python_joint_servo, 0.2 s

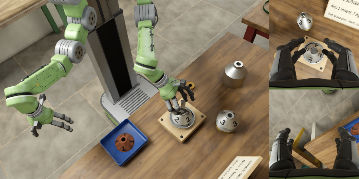R joints 59 -14 76 52 117 151 5, 299 -556 158, 0 0 -100, 59 81 0, 126, tips 18 -74 147, 18 74 147, -18 74 147, -18 -74 147. L joints -42 16 50 34 114 98 -55, 617 -92 155, 60 24 -76, 39 -92 1, 52, tips 19 34 147, 18 -34 147, -18 -33 147, -18 33 147. Torso joints 765. Base. Camera 889 -471 943, -50 29 -81, 66 74 -14
right.servo_j([1.023, -0.248, 1.324, 0.910, 2.049, 2.633, 0.084])
right.gripper.move(0.126)
right.move_thumb(0.018, -0.074, 0.147)
right.move_index(0.018, 0.074, 0.147)
right.move_middle(-0.018, 0.074, 0.147)
right.move_ring(-0.018, -0.074, 0.147)
left.servo_j([-0.736, 0.271, 0.874, 0.593, 1.993, 1.707, -0.963])
left.gripper.move(0.052)
left.move_thumb(0.019, 0.034, 0.147)
left.move_index(0.018, -0.034, 0.147)
left.move_middle(-0.018, -0.033, 0.147)
left.move_ring(-0.018, 0.033, 0.147)
torso.move(0.765)
base.move(0.000, 0.000, 0.000)

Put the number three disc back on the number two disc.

right.servo_j([1.022, -0.247, 1.323, 0.910, 2.049, 2.633, 0.085])
left.servo_j([-0.721, 0.274, 0.982, 0.594, 1.959, 1.814, -1.096])
left.move_middle(-0.018, -0.034, 0.147)
left.move_ring(-0.018, 0.034, 0.147)
